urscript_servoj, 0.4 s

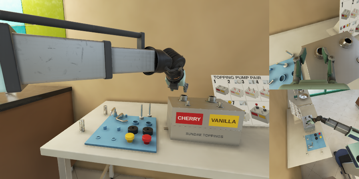R joints -44 91 131 116 33 -42 139, 622 670 990, 28 79 -55, 94 -34 0, 50. Torso joints 612. Base. Camera 507 38 1100, -16 97 -19, 99 16 1
servoj([-0.7679, 1.5885, 0.131, 0.116, 0.5815, -0.7403, 2.4259])
rq_move(122)
set_torso([0.612])
set_base([0.000, 0.000, 0.0000])

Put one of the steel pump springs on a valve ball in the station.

servoj([-0.8727, 1.5642, 0.106, 0.091, 0.6134, -0.7437, 2.3774])
rq_move(123)
